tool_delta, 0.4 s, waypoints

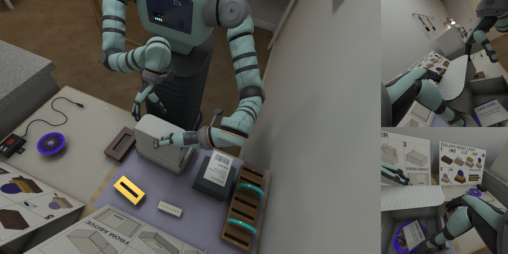R -77 535 383, 37 86 -37, -87 17 -47, 76, tips 13 -5 105, 17 84 105, 3 83 105. L -3 525 273, -35 92 19, 93 31 20, 81, tips 12 13 102, 17 -89 104, 4 -90 105. Base. Camera 704, 8 84 54, 100 -10 0

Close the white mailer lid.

R486488513501500500499t500500500i501498501m500500501 L516513513509501513499t501496502i500500500m500500500 B500500500
